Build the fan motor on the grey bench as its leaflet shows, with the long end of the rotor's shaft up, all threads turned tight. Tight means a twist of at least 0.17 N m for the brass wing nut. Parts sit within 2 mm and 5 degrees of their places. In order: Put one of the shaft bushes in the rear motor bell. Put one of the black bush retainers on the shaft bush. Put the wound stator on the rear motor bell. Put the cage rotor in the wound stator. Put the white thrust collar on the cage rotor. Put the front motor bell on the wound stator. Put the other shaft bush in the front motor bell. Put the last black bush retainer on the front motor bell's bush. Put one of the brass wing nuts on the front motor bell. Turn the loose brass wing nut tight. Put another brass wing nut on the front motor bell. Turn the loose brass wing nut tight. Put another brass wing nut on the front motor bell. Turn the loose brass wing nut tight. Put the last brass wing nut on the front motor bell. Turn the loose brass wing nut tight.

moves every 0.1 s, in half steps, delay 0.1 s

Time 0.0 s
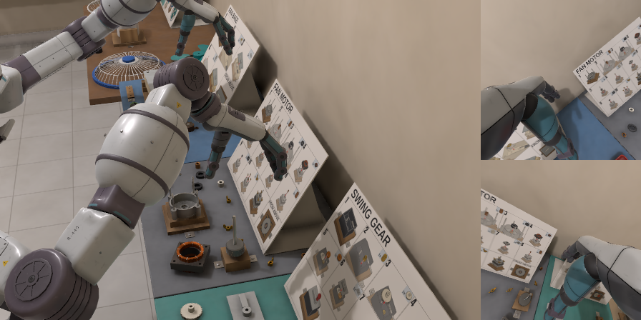C533 R496677520500600500600500506119t521486652i530630654m506630655e419676430 L469669663499600500400499495119t522514652i530370654m506370654e367679719

hold
Ri499500500m500498500
Ri497500500m500476498
Ri494500500m501446482
Ri493500499m502433454
Rm502451448
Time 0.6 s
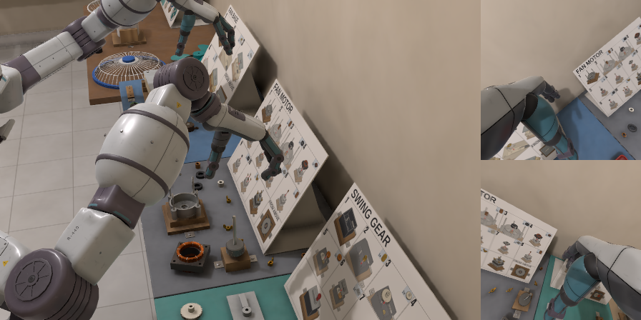C533 R496677520500600500600500506096t521486652i524628654m507576635e419676430 L469669663499600500400499495119t522514652i530370654m506370654e367679719

Rm502478462
hold
Rm501498492
Ri499499500m500500494
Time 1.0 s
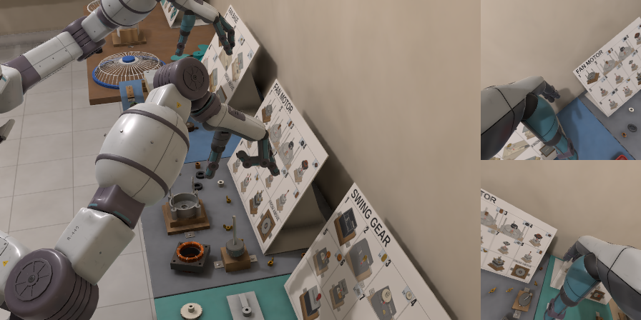C533 R496677521500600500600500506083t521486652i522625654m509554597e419676430 L469669663499600500400499495119t522514652i530370654m506370654e367679719

R495506514500498500500t500503501i499496500m500500496
R488518534500496500500t500507501i500493500
R482532562500492500500t500510501i500493499
R475544582500488500500t500511501i500493499
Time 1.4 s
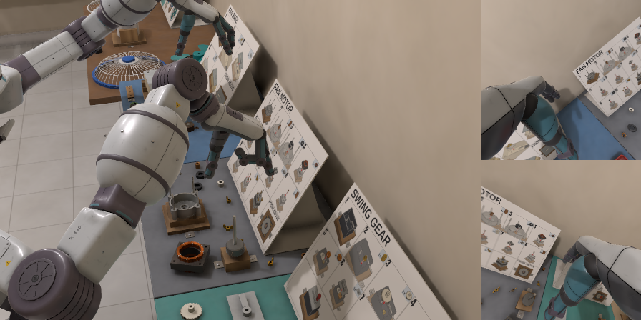C533 R495679525500600500600500508074t522491653i521617656m509554593e420677431 L469669663499600500400499495119t522514652i530370654m506370654e367679719

R470552596502486499500t500510500i500493499e525520536
R468552600500486497500t500510500i500492500
R468552600500486497500t500511500i500490500
R468554600502486499500t500511500i500489500
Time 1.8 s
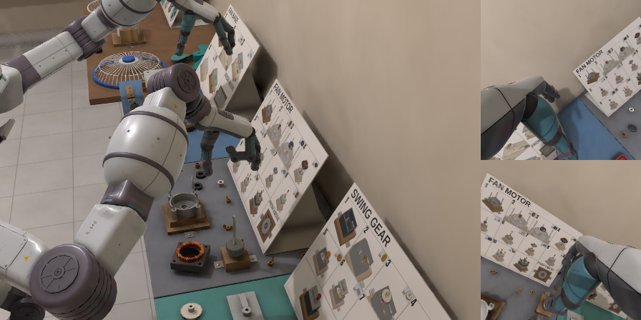C533 R489689544501600500599499517056t522504653i522608655m509554593e425681438 L469669663499600500400499495119t522514652i530370654m506370654e367679719

R468552600502486499500t500511500i500489500e529524551
R468554600500486500500t500510500i500489500e528522554
R468552600502486499500t500510500i501489500e528522559
R466552601502486499500t500509500i501489500e527528562
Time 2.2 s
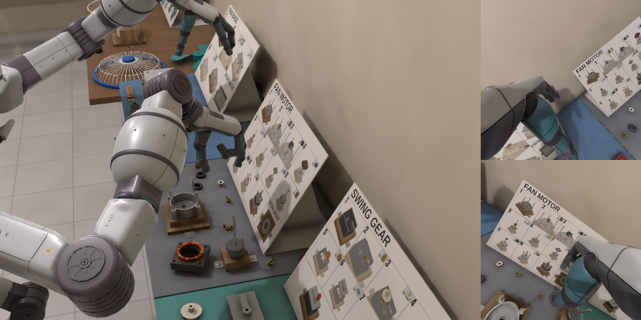C533 R482701567502600500596498528034t522519653i522592655m509554593e432687452 L469669663499600500400499495119t522514652i530370654m506370654e367679719

R467552598502486499500t500510500i501490500e525528562
R468554600502486499500t500510500i500495500e524528567
R470552599502486499500t500510500i500496500e522528571
R468552600502486499500t500505499i501493499m500500499e520528573
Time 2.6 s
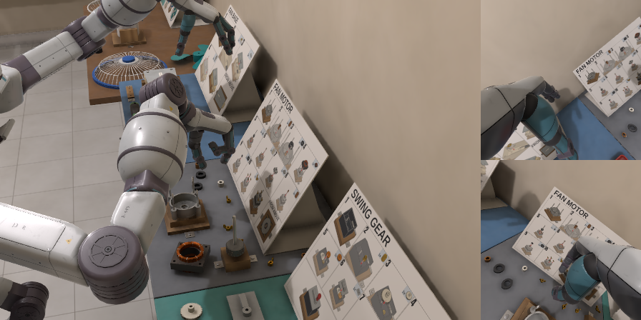C533 R476710584503600501593497536020t521529654i523584655m509554593e436691462 L469669663499600500400499495119t522514652i530370654m506370654e367679719

R468552600502486499500t500500499i500498500m500501500e517528572
R468552600502486499500t500501500e515530572
R467552598502486499500t500506499i500496499m500500499e511530574
R467552598500486497500t501513498i502488497m500499496e510528576
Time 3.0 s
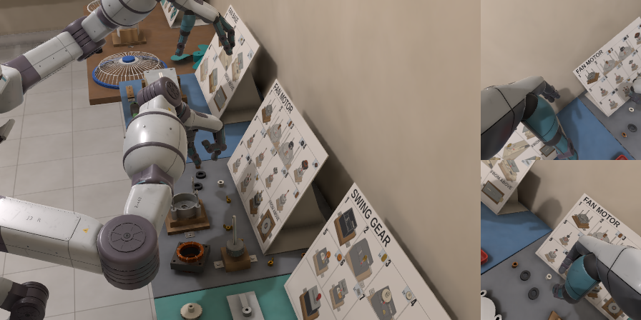C533 R469722607503600501589497546014t522533653i523580655m509555593e441698481 L469669663499600500400499495119t522514652i530370654m506370654e367679719

R467552595502486496500t500501500i500502500m500500501e507524575
R471550590503488498500m500500502
R476538574502490499500
R483526551502492499500
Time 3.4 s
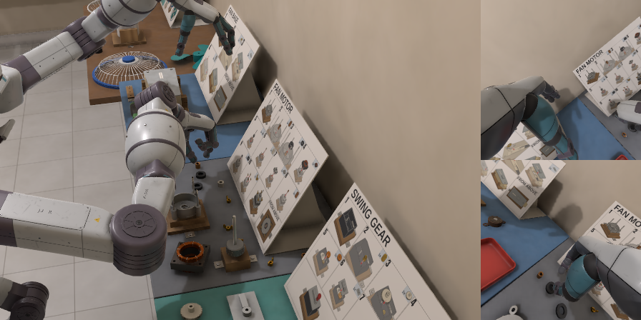C533 R463732625504600502585496553012t522535653i523581654m509554593e442703496 L469669664499600500400499495119t522514652i530370654m506370654e368679719

R492514529
R495508514
R499504506
hold
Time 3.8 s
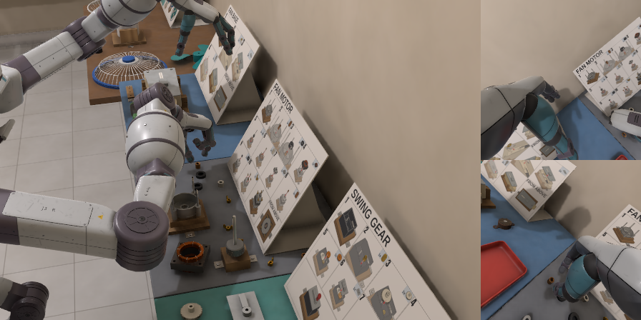C533 R462734629505600503584495555013t522535653i523582654m509554593e442704499 L469669663499600500400499495119t522514652i530370654m506370654e368679719

hold
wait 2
R498512507
R496526511
R496534511e498514507
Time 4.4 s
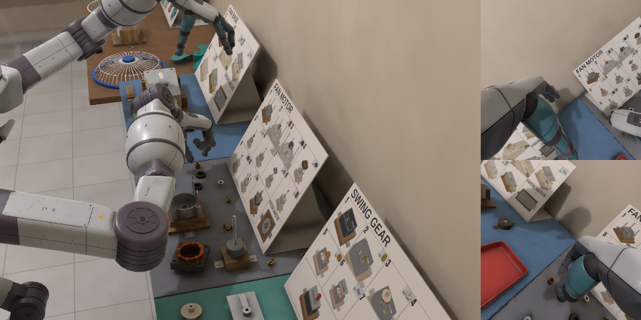C533 R462736630505600503584495555013t522535653i523582654m509554593e441706500 L469669663499600500400499495119t522514652i530370654m506370654e367679719

R498532507e497512500
R498526504
R498520501
hold
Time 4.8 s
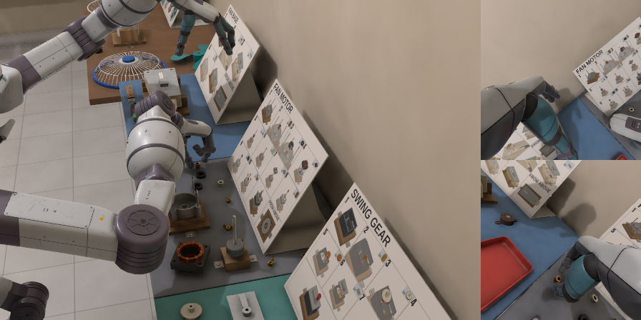C533 R461742631505600503584495555013t522535653i523582654m509554593e441708500 L469669663499600500400499495119t522514652i530370654m506370654e367679719

hold
Rt500501500
Rt500504500i500497500
hold
Rt500504500i500496500
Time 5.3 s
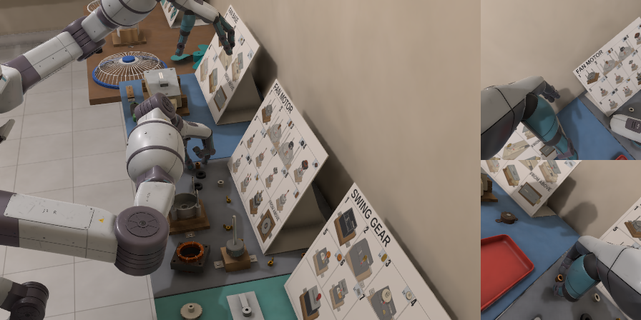C533 R461742631505600503584495555010t522537653i523580655m509554593e441709500 L469669663499600500400499495119t522514652i530370654m506370654e367679719

Rt499503500i500496500
Rt500503500
Rt500503500i501496500
Rt500503500i500496500
